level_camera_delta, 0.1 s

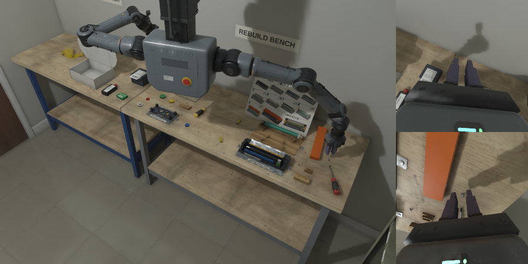R 719 1271 1220, -1 100 0, 100 1 9, 23. L -289 893 1952, 25 64 72, 94 0 -33, 18. Base. Camera 1316, -1 67 74, 100 2 0

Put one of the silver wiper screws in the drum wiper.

R500509499500500500500 L500500500 B500500500
